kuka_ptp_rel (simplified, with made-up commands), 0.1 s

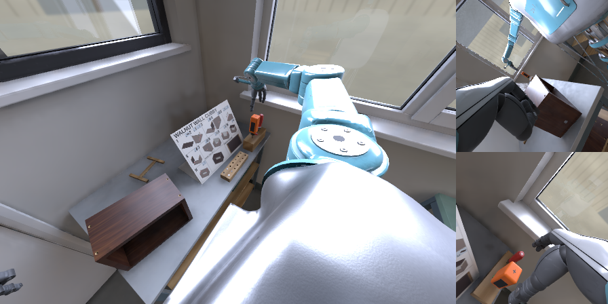R joints 86 85 -92 62 57 -70 77, 352 -777 1078, 0 0 -100, -2 -100 0, 96, tips 15 -11 123, 21 106 124, 4 104 125. L joints 71 45 -78 74 133 -69 -99, 481 166 1037, 9 -36 -93, 32 89 -32, 0, tips 21 -44 81, 17 -48 124, 6 -43 74. Torso joints 418. Base. Head -57 46. Camera 79 -68 1477, 38 -59 -71, -84 -54 0

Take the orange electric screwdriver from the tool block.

; hold
